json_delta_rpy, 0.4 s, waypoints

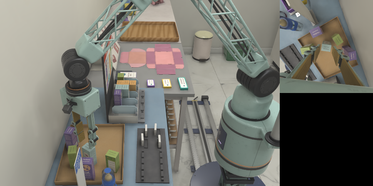R 777 273 145, 0 0 -100, 83 -56 0, 51. Camera 556 1067 914, 1 -83 -56, -100 -1 0

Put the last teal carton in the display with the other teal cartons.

{"arm": {"position": {"x": 0.0, "y": 1.1, "z": -33.5}, "rotation": {"roll": 0.2, "pitch": -0.2, "yaw": -0.5}}}
